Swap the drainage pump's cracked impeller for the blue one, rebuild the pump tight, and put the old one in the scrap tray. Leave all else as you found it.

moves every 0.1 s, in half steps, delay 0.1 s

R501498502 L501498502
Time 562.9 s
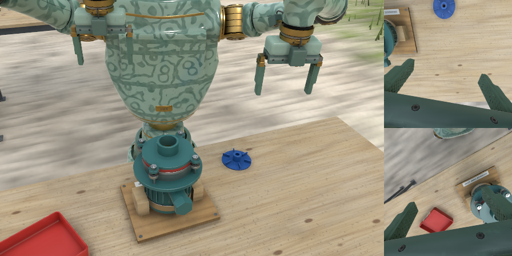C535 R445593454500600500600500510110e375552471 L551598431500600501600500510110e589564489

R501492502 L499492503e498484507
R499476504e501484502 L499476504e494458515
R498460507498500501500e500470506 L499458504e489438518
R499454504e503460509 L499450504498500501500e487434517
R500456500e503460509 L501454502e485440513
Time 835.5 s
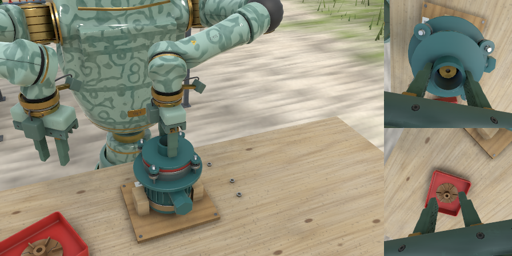C535 R428619391500600500596500473036e359565413 L485630416500600500538500408052e540561461

L500502500
hold
L501484502
L501462502
L516450505
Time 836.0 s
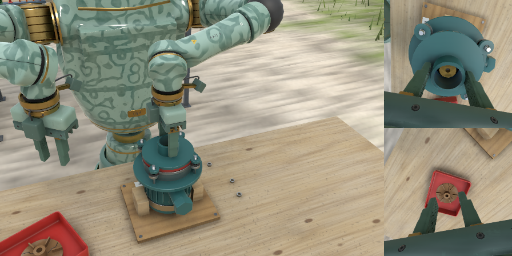C535 R428619391500600500596500474036e359565413 L485628416500600500538500408057e540561461

L545454508500498500500
L576470513500496500500
L601488517500496500500
L612502519500494500500
L612508519500494500500
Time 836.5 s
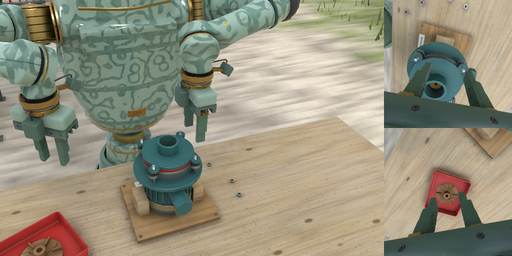C535 R428619391500600500596500474036e359565413 L503620419500600500541500409057e551556470

L608522519500494500500
L599544518501494497500
L580568513501494497500e539538535
L558588508500494500500
L535602505500494500500
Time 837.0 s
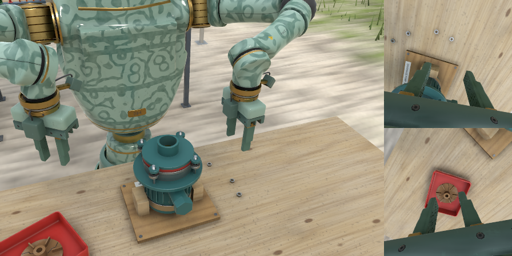C535 R428619391500600500596500473036e359565413 L529632424499600500546500411057e567564484

L518608502499494498500
L509608501499494498500
L507600502500496500500
L504584501500496500500
L501564502
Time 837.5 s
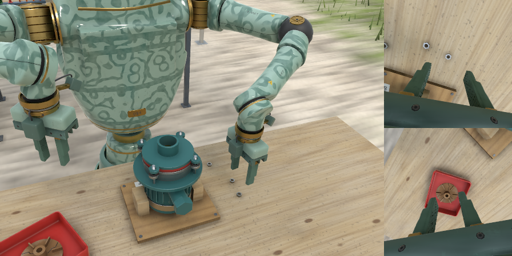C535 R428619391500600500596500473036e359565413 L534661425500600501550501414057e569581484

L498540501
L500514500
hold
hold
hold
hold
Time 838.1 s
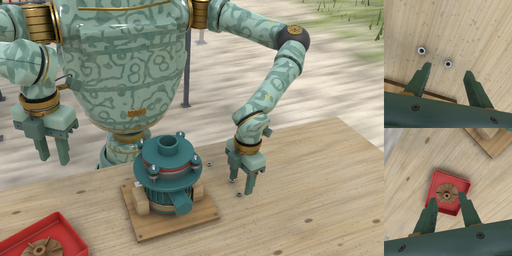C535 R428619391500600500596500473036e359565413 L534668425500600500551500414057e568587483

L500518500498500501469
L498536501
L498540501500502500500
L500532500
L498524501
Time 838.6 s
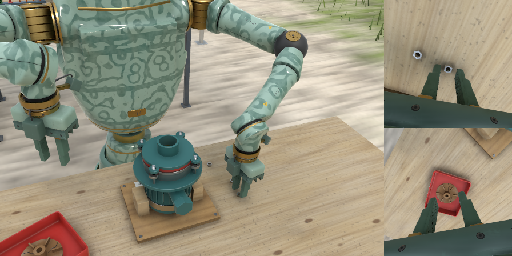C535 R428619391500600500596500473036e359565413 L534675425500600500550500414026e567590482

L498516501
hold
hold
hold
L503504501500500500474
hold
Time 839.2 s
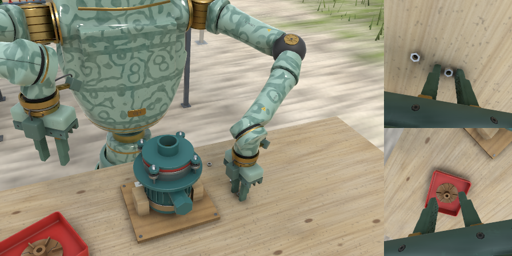C535 R428619391500600500596500473036e359565413 L534678425499600500550501413025e566593482

L503504497497498499500
hold
L500490500
L500464500e505472503
L500432500500494500500
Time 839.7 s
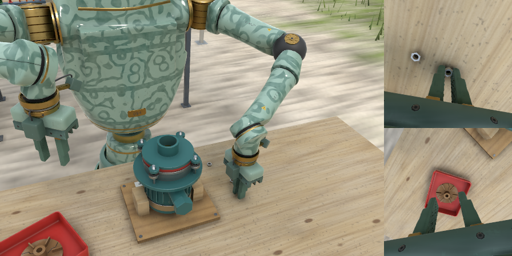C535 R428619391500600500596500473036e359565413 L534676425500600500551500414012e567592482

L497406503500484500500
L492392503500468500500
L492386501501452502500
L488384502503442501500
L484382503503434501500
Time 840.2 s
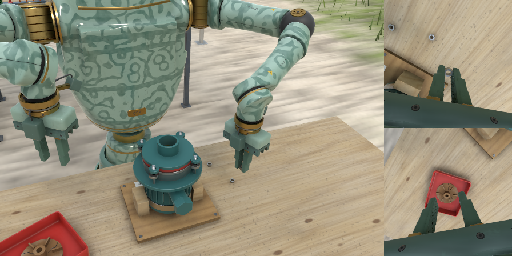C535 R428619391500600500596500473036e359564413 L533649424500600499573499432012e569576484

L469388502501426502500e480410498
L446398501501420502500
L420420501501418502500
L401450500501420502500
L388474500501424502500
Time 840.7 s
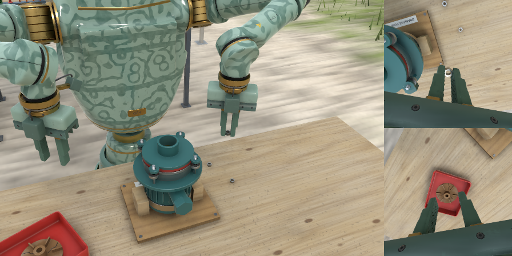C535 R428619391500600500596500473036e359564413 L518623424500600499600500497012e562553482

L382490500501430502500
L382498500499434503500
L382500501499434503500
L386498500499438503500
L394498500499442503500
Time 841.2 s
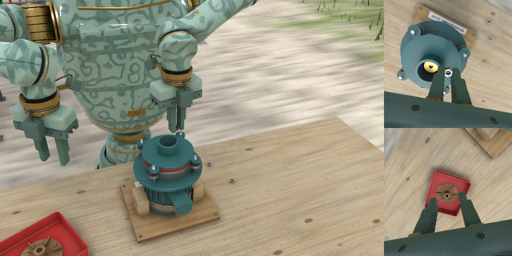C535 R428619391500600500596500473036e359564413 L487621424501600500581500559012e539540470

L411504500499450503500e427494476
L437510500499466503500e451506480
L464510499499480503500
L487504500
hold
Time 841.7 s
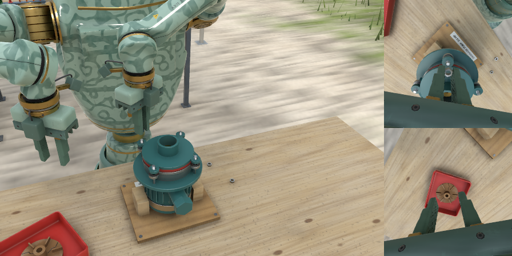C535 R428619391500600500596500473036e359564413 L469623423500600500556500583012e521537464

L501498502500500500500
hold
L500508500
L500526500
L500532500
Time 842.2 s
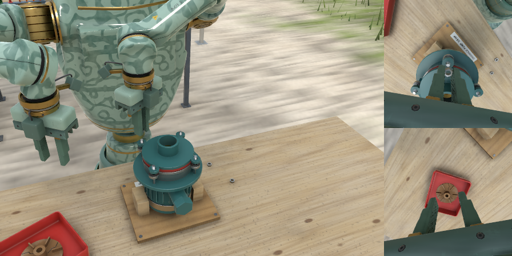C535 R428619391500600500596500473036e359564413 L469624423500600500556500583012e520538464

L500524500
L498516501
L499512503
L501508502500526500500
L498504501500572500500
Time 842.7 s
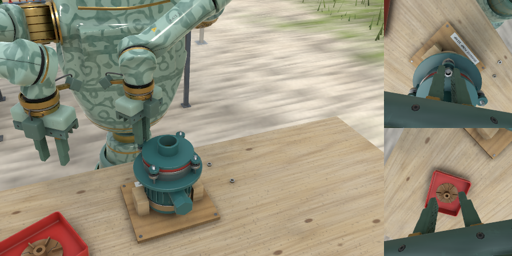C535 R428619391500600500596500473036e359564413 L469630423500600500558500581012e520541462

L498504501502604499500
L498504501502614499500
L498504501499616498500
L498504501499616498500
L501504502501616497500
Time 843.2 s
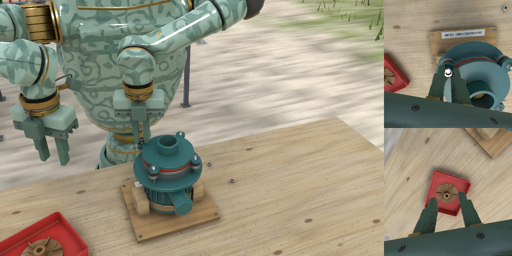C535 R428619391500600500596500473036e359564413 L468630423500600500600500508012e527552459

L501504502502616499500
L501504502502616499500
L501504502499616498500
L501504502499616498500
L501504502499616498500
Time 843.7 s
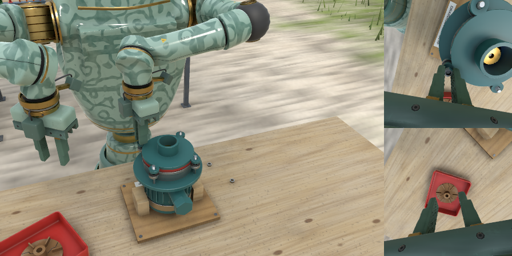C535 R428619391500600500596500473036e359564413 L468630423500600500543500410012e532564456

L501504502499616498500
L501504502501616497500
L503504501501616497500
L503504501499616498500
L503504501500618500500e499554498
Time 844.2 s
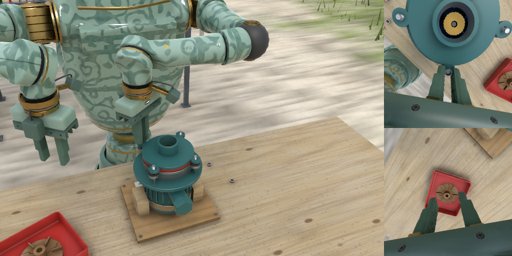C535 R428619391500600500596500473036e359564413 L468630423500600500440500420012e533576455

L502504499499616498500
L502504499499614498500
L502504499499616498500e492548503
L502504499499618498500
L502504499501614497500e487550504
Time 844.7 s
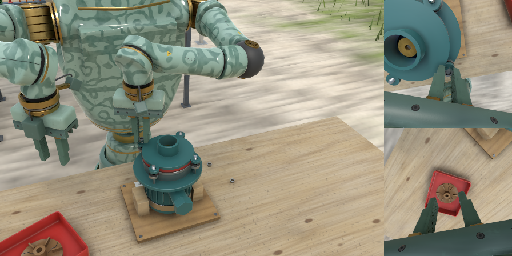C535 R428619391500600500596500474036e359564413 L468630423500600500400500505012e532588455

L502504499502616499500
L500504500500618500500e491530503
L500504500500590500500
L500504500500544500500
hold
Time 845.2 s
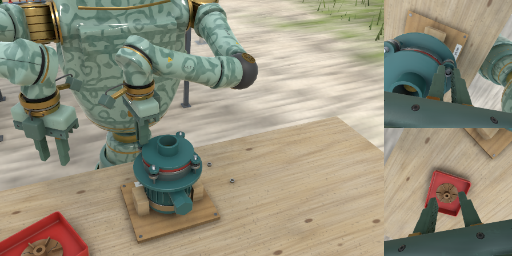C535 R428619391500600500596500473036e359564413 L469630423500600500454500589012e529597456

hold
L500504500500500500514
hold
hold
L501498502
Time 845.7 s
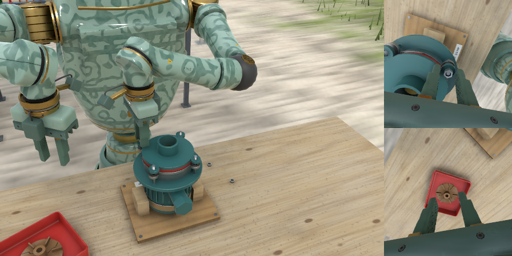C535 R428619391500600500596500473036e359564413 L469631423500600500456500590026e529598456

L501496502500492500500
L500494500500452500500
L498494501500410500500
L498494501500390500500
L501496502498384501500
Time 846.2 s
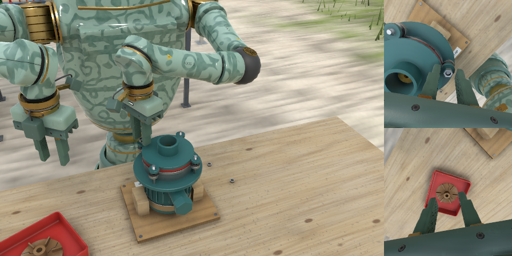C535 R428619391500600500596500473036e359564413 L468630423500600500420500561026e531593456

L501498502499386503500
L500500500499386503500
L500500500501386502500e504460501
L500498500501386502500
L501498502501386502500
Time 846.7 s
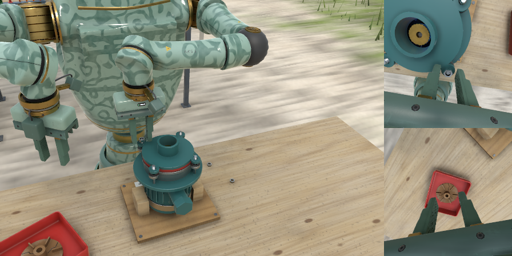C535 R428619391500600500596500473036e359564413 L468630423500600500410500457026e533580455

L501498502500386500500
L499498503500386500500
L498498501499386503500
L500498500499384503500
L501498502501386502500
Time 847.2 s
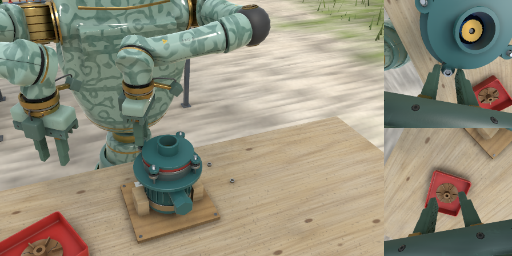C535 R428619391500600500596500473036e359564413 L468630423500600500497500400026e533567456

L499498503501388502500
L500498500500386500500
L500498500501386502500
L500500500499386503500
L501500502501386502500
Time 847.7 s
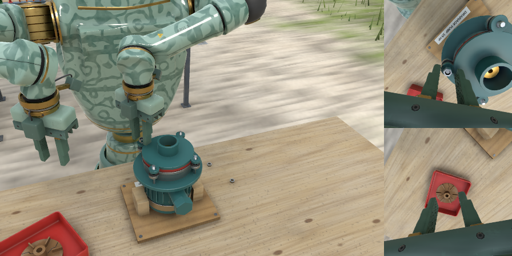C535 R428619391500600500596500473036e359564413 L468630423500600500587500450026e529554458

L501498502501386502500
L499498503500384500500
L499498503500386500500
L500498500499386503500e478474510
L500498500499394503500e497494503
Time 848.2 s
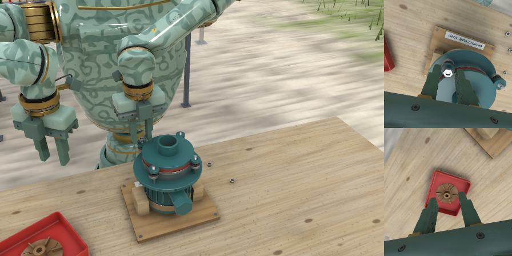C535 R428619391500600500596500473036e359564413 L468630423500600500584500555026e521542461

L501500502501436502500
L501498502500478500500
hold
hold
L500500500500500500474
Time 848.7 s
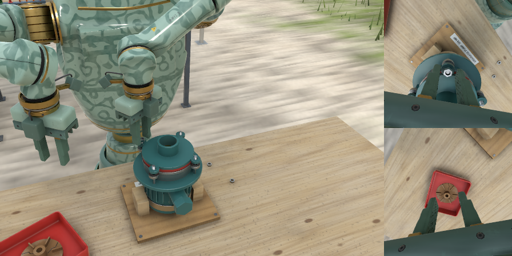C535 R428619391500600500596500473036e359564413 L468630423500600500556500583026e520541462

hold
hold
hold
L500500500500508500500
L500500500500550500500
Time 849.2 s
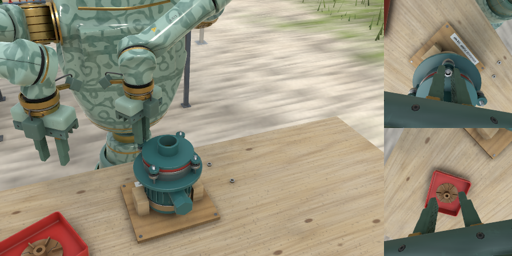C535 R428619391500600500596500473036e359564413 L469630423500600500555500583012e520541462

L500500500500592500500
L500500500500612500500
L501500502499614498500
L501500502499614498500
L501500502501612497500
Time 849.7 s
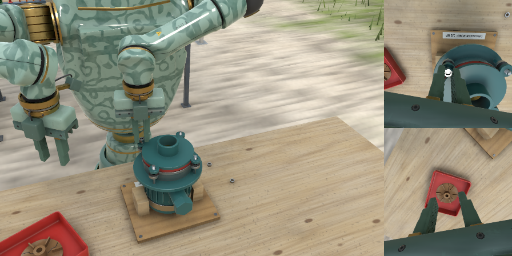C535 R428619391500600500596500473036e359564413 L468630423500600500600500507012e527551459

L501500502501612497500
L501500502499614498500
L501500502499614498500
L501500502501614497500
L501500502501614497500
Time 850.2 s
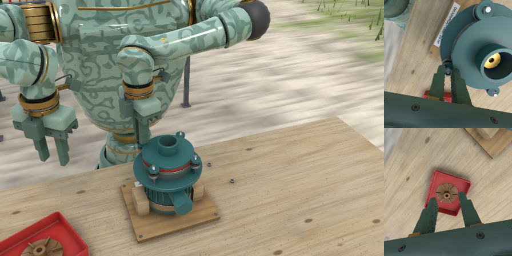C535 R428619391500600500596500473036e359564413 L468630423500600500552500415012e532563457

L500500500499614498500
L500500500500614500500
L500500500500614500500
L500500500499614498500
L500500500499612498500e497550499
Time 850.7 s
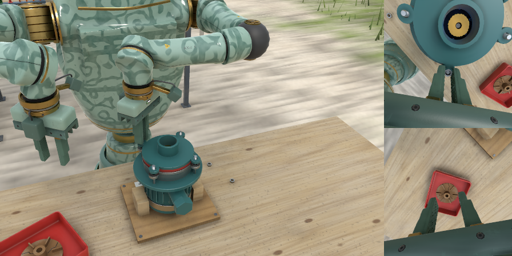C535 R428619391500600500596500473036e359564413 L468630423500600500458500409012e533576455

L500500500499614498500
L500500500500616500500
L500500500500614500500
L500500500500614500500e490548501
L500500500500614500500
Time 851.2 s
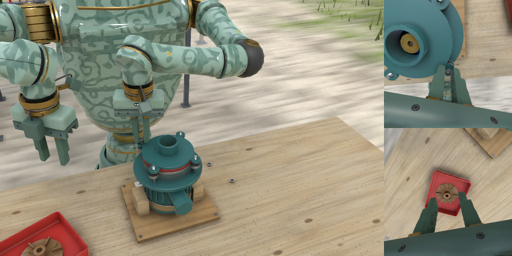C535 R428619391500600500596500473036e359564413 L468630423500600500400500495012e532588455

L500500500500612500500
L500500500499614498500e491526503
L500500500499606498500e496510501
L500500500500564500500
L500500500500524500500
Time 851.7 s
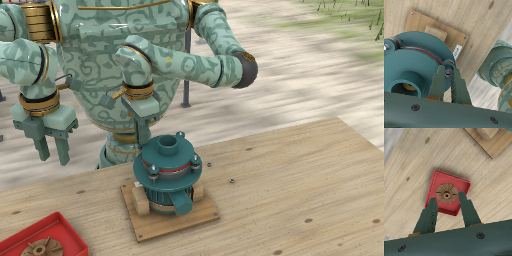C535 R428619391500600500596500473036e359564413 L468630423500600500447500585012e529596456

hold
hold
L500500500500498500514
hold
hold
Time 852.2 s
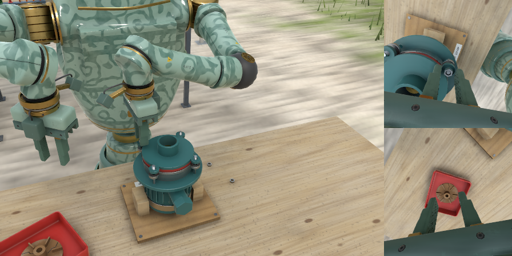C535 R428619391500600500596500473036e359564413 L469630423500600500457500590026e529597456

hold
L499498503498492501500
L499500503498452501500
L501500502500408500500
L501498502501390502500
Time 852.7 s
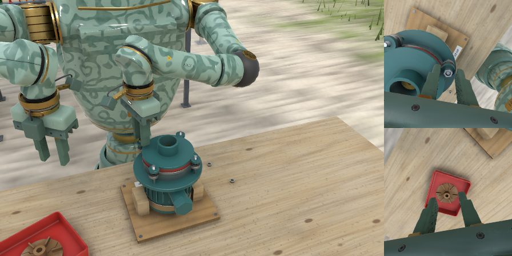C535 R428619391500600500596500473036e359564413 L468630423500600500442500582026e530595456

L500498500501386502500
L500498500501386502500
L500498500500384500500
L499498503498386501500e504460501
L499498503499386503500
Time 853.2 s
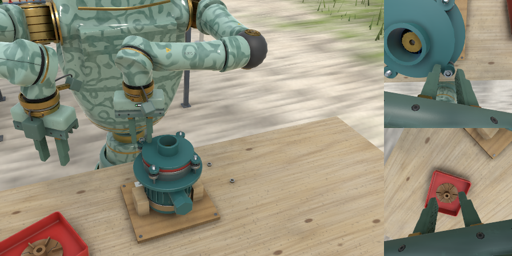C535 R428619391500600500596500473036e359564413 L469630423500600500403500477026e533582455

L501500502501386502500
L500498500501386502500
L498498501501388502500
L501498502501386502500
L501498502500386500500
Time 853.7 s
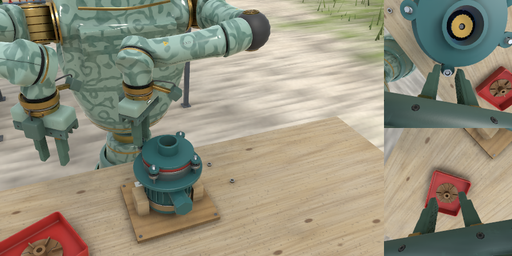C535 R428619391500600500596500473036e359564413 L468630423500600500475500403026e533570456

L501498502500384500500
L498498501499388503500
L500498500499386503500
L501500502501386502500
L501500502501386502500
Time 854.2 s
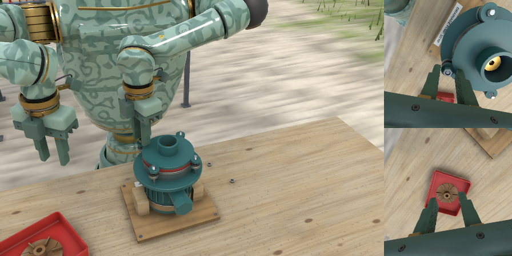C535 R428619391500600500596500473036e359564413 L469630423500600500574500433026e530557458

L501498502501388502500
L500498500501386502500
L498498501500384500500
L499498503500386500500
L501498502499386503500e480474509
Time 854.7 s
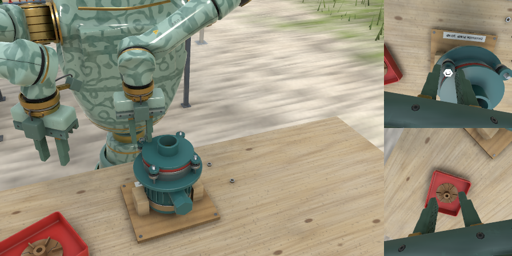C535 R428619391500600500596500473036e359564413 L468630423500600500594500535026e523545460

L500498500499394503500e495492504
L501500502501436502500
L501500502500476500500
hold
hold
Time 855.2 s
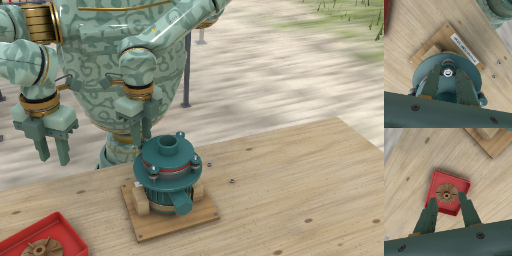C535 R428619391500600500596500474036e359565413 L469630423500600500555500583026e520541462

L500498500500502500474
hold
hold
hold
L500500500500508500500
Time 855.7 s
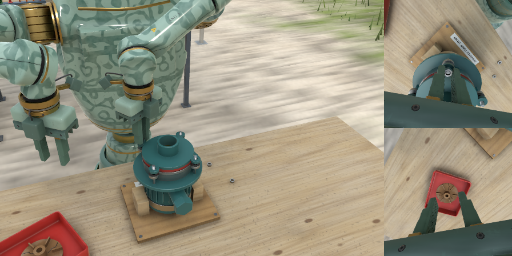C535 R428619391500600500596500473036e359565413 L469630423500600500556500583012e520541462

L500500500500548500500
L500500500500592500500
L500500500500612500500
L500500500499614498500
L500500500499614498500
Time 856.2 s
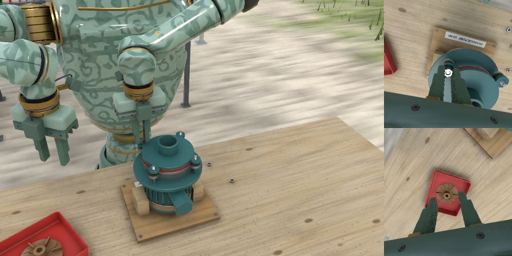C535 R428619391500600500596500473036e359565413 L468630423500600500596500528012e525548460

L501500502501614497500
L501500502501614497500
L501500502499614498500
L500500500500614500500
L500500500499616498500
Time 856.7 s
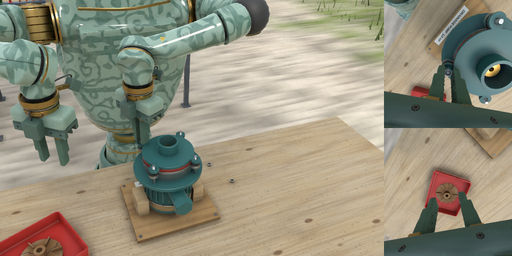C535 R428619391500600500596500473036e359565413 L468630423500600500570500429012e531561457

L500500500499616498500
L500500500499614498500
L502500499499614498500
L502500499499614498500
L502500499499614498500
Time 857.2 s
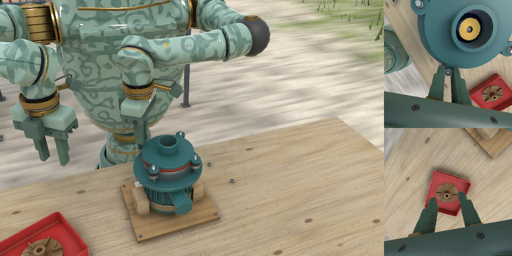C535 R428619391500600500596500473036e359565413 L468630423500600500468500405012e533573456

L500500500499612498500e497548499
L500500500499614498500
L500500500499616498500
L500500500499616498500
L500500500500612500500e490546501
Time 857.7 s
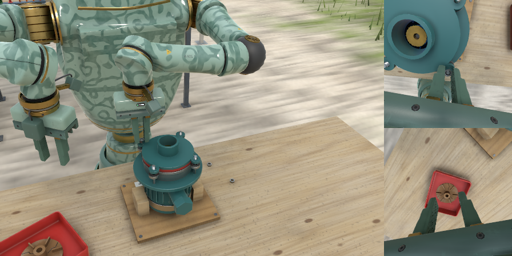C535 R428619391500600500596500473036e359564413 L468630423500600500401500484012e533585455

L500500500500614500500
L500500500499616498500
L500500500499614498500
L500500500499606498500e494514502
L500500500500566500500
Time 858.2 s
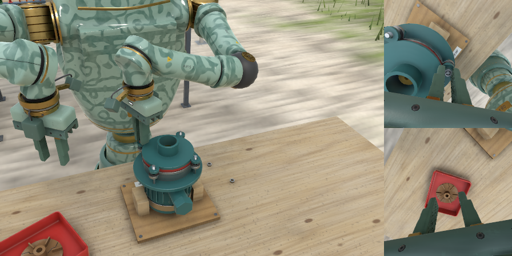C535 R428619391500600500596500473036e359564413 L468630423500600500439500580012e530596456

L500500500500524500500
hold
hold
L500500500500498500514
hold
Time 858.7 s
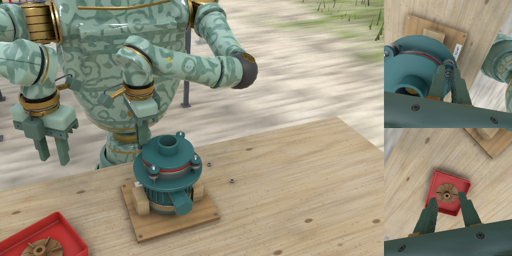C535 R428619391500600500596500473036e359564413 L468630423500600500457500590012e529597456

hold
hold
L499498503499492498500
L499498503500452500500
L499500503498408501500
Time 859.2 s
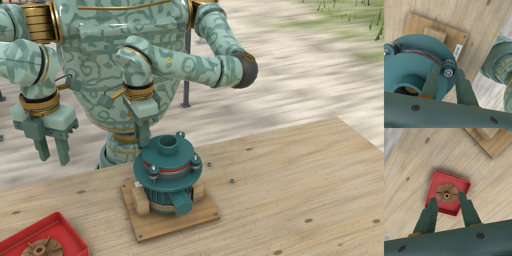C535 R428619391500600500596500473036e359564413 L468630423500600500450500586026e529596456

L501500502499388503500
L500498500501386502500
L500498500501386502500
L500498500500388500500
L501498502500386500500e504460501
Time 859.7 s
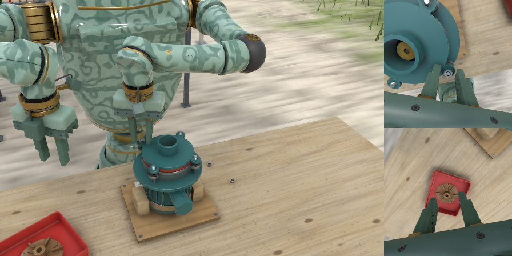C535 R428619391500600500596500473036e359564413 L468631423500600500400500500026e533584455

L499498503499384503500
L499498503499384503500
L500498500501386502500
L500498500501388502500
L501498502500386500500
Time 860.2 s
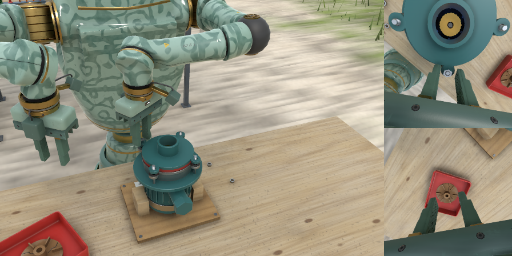C535 R428619391500600500596500473036e359564413 L468631423500600500454500411026e533572456

L501498502500384500500
L498498501499386503500
L498500501499388503500
L501500502501388502500
L503498501501386502500
